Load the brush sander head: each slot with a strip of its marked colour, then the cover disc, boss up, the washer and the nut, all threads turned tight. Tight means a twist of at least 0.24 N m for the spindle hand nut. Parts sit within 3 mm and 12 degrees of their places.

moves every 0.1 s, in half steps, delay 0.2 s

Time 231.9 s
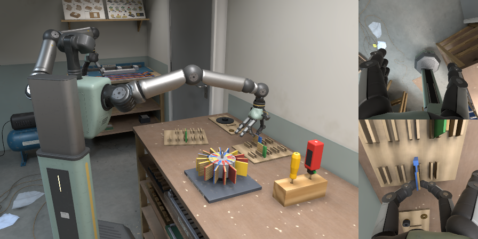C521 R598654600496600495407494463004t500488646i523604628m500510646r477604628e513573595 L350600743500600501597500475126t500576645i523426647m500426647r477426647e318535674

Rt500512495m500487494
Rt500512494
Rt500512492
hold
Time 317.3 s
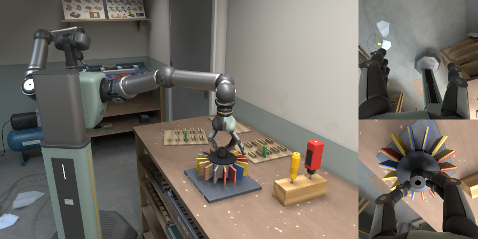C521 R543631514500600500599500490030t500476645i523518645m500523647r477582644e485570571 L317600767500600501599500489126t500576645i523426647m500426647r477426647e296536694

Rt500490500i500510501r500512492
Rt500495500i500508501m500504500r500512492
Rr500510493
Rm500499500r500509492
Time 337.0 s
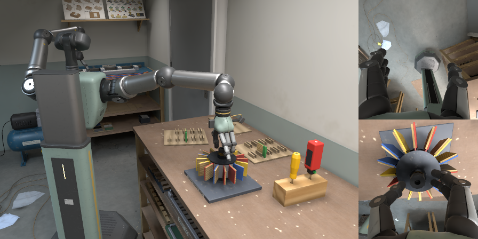C521 R541631515500600500538500407055t500463645i523535647m500535647r477601630e485570570 L317600767500600501599500489126t500576645i523426647m500426647r477426647e295536694

R496486499r500501500
R496474499
R495452497
R492432501
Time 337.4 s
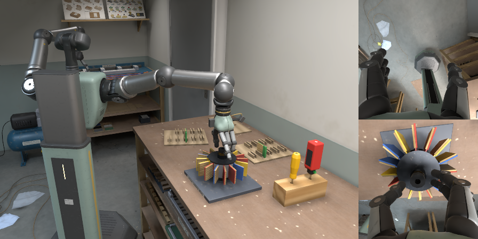C521 R541629515500600500538500408055t500463645i523535647m500535647r477603629e484569571 L317600767500600501599500489126t500576645i523426647m500426647r477426647e295536694

R481422513
R467422526
R451426537e458416518
R444434546e433400514
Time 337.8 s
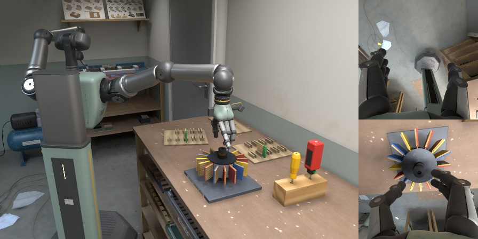C521 R538613517500600500538500408055t500463645i523535647m500535647r477603629e482560575 L317600767500600501599500489126t500576645i523426647m500426647r477426647e295536694

R444442546e423406509
R450452540e441438505
R465466527e473470507
R482480515e497490511
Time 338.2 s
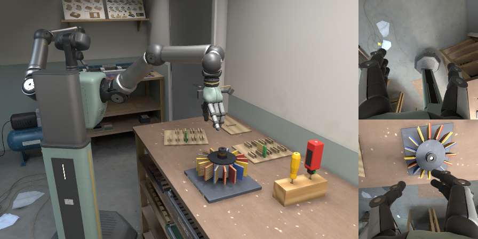C521 R528602526500600500538499407055t500463645i523535647m500535647r477603629e468541576 L317600767500600501599500489126t500576645i523426647m500426647r477426647e295536694

R496492506e506498511
R498498501e506500504
Re504500501
hold
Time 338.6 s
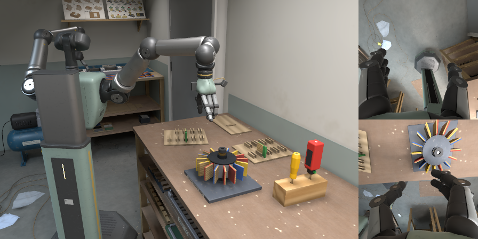C521 R525598529500600500538500407055t500463645i523535647m500535647r477603629e467539578 L317600767500600501599500489126t500576645i523426647m500426647r477426647e296536694

R495498497
hold
R501502496500496500500t500504500i500496500m500496500
R506508492500492500500t500503500i500497500m500497500
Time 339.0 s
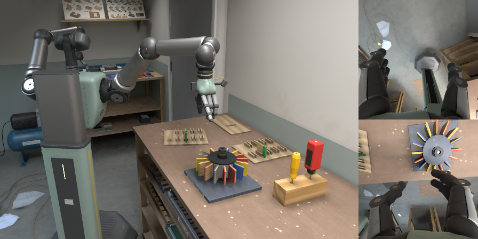C521 R524598529500600500538500407055t500463645i523535647m500535647r477603629e467539578 L317600767500600501599500489126t500576645i523426647m500426647r477426647e296536694

R515514482499478498500t500510498i500492499m500492499r500497502
R529522473499460498500t500502500i500498500m500498500r500499500
R539528464500442500500t500505499i500496499m500496499r500499501
R549534458500424500500t500498500i500502500m500502500r500502498
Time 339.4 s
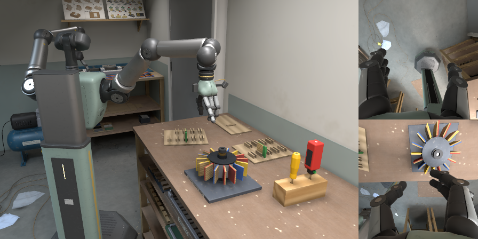C521 R527600527500600500549500413045t500468644i523530646m500530646r477601631e470542578 L317600767500600501599500489126t500576645i523426647m500426647r477426647e296536694

R551538456499414498500t500498500
R546542455501412496500t500498501
R536548463501424496500
R525554475499442498500
